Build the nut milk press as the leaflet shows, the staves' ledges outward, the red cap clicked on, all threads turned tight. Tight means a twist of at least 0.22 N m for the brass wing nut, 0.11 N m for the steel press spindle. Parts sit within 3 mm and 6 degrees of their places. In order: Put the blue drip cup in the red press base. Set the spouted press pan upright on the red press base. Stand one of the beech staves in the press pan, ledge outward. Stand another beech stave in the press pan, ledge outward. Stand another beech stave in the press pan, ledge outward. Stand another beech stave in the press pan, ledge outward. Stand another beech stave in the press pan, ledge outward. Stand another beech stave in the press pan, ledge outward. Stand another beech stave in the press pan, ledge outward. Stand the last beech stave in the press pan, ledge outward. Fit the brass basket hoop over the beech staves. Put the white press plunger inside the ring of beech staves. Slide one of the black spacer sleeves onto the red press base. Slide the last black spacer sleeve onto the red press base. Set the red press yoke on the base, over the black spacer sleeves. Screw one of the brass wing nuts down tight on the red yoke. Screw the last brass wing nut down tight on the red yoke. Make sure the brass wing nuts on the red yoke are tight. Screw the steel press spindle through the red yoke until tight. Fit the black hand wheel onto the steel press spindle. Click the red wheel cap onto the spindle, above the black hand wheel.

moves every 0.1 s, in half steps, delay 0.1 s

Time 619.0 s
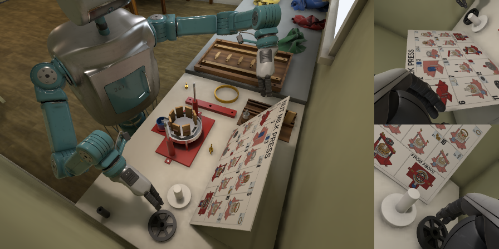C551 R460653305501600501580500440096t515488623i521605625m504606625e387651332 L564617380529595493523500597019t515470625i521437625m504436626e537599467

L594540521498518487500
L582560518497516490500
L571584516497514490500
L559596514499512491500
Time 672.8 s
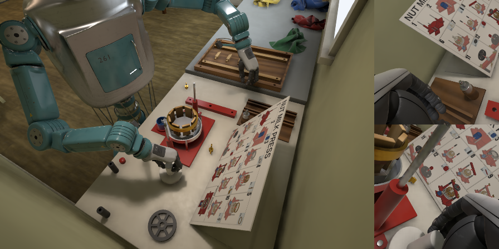C551 R476658331500600500600500492020t515528624i522564626m504563625e382623343 L553638417500600500445500584012t515466625i521440625m504439626e521590508

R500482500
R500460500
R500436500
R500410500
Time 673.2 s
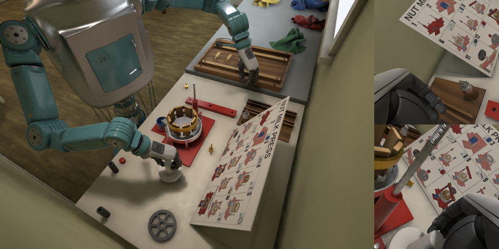C551 R476652331500600500600500492020t515528624i522564626m504563625e382622342 L553638417500600500445500584012t515466625i521440625m504439626e521590508

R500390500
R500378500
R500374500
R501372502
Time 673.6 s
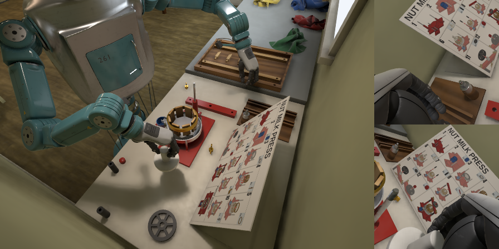C551 R475629331500600500600500492020t515528624i522564626m504563625e386614337 L553638417500600500445500584012t515466625i521440625m504439626e521590508

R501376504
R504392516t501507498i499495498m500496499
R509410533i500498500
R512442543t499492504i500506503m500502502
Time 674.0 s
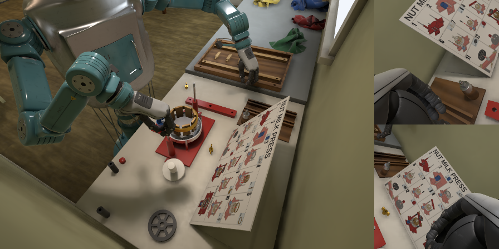C551 R476604333500600500600500492000t516542620i521553622m504557623e395601333 L553638417500600500445500584012t515466625i521440625m504439626e521590508

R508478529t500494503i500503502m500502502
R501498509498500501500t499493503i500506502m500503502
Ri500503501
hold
